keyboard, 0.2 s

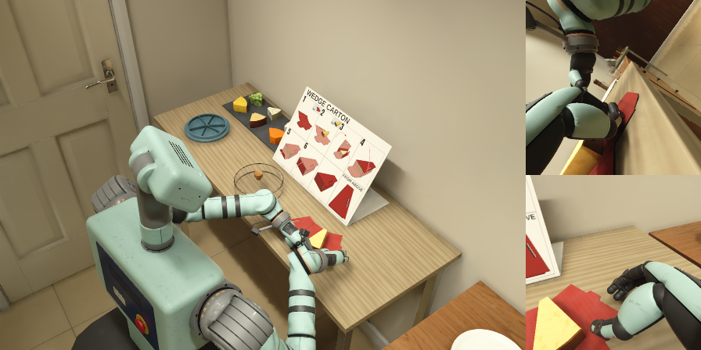R 181 1210 1013, -2 67 74, 99 10 -7, 40, tips 13 13 104, 18 66 105, 4 65 105. L 107 1253 1038, 43 87 -25, -53 47 71, 0, tips 29 -58 83, 17 -35 54, 4 -34 53. Base. Camera 1249, -1 66 75, 100 2 0

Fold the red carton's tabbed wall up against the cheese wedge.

R> f1 L> thumb -1 2 1
